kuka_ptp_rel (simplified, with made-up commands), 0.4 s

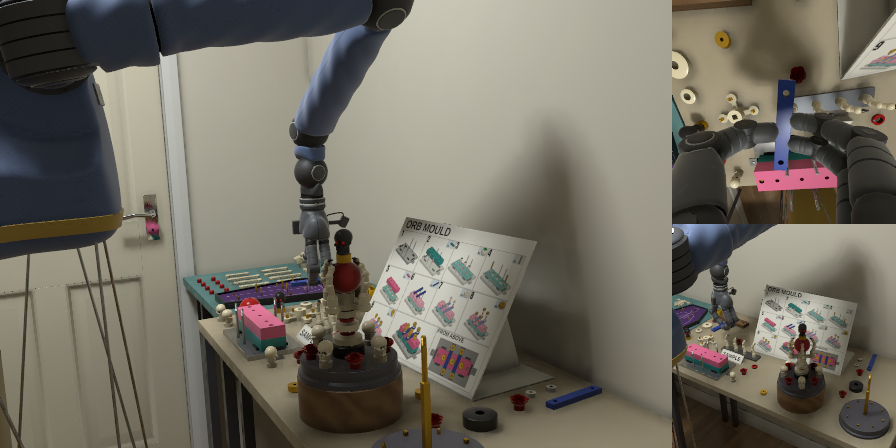R joints 99 6 -124 107 -55 -1 -71, 616 102 115, 0 3 -100, -17 -98 -3, 11, tips 0 -18 157, 15 16 159, -15 16 160. Torso joints 838. Base. Camera 53 -1442 505, 37 92 -15, 92 -38 -5

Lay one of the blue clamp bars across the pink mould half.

PTP_REL {A1 0.43, A2 -0.26, A3 -0.09, A4 11.25, A5 0.02, A6 -6.41, A7 2.89}
GRIP(0.0)
SET_torso({t1 -1.0})
